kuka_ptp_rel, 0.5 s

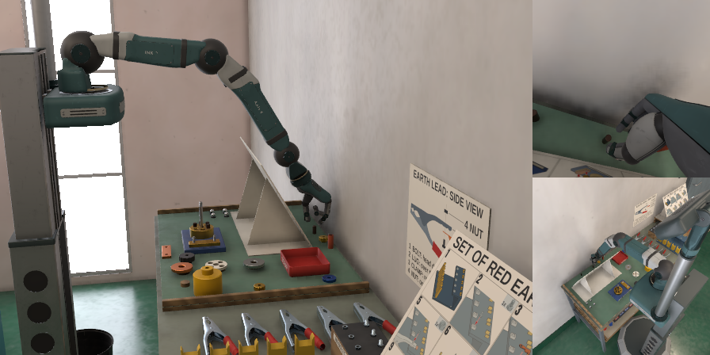R joints 1 87 63 1 22, 706 15 63, -8 23 -97, 93 -32 -16, 12, tips 15 28 124, 15 66 125, 6 43 74. Torso joints 903. Base. Camera 206 -1801 685, 18 95 -25, 98 -19 -1

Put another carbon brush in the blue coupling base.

PTP_REL {A1 -0.35, A2 3.80, A3 -4.47, A4 0.63, A5 0.09}
GRIP(11.9)
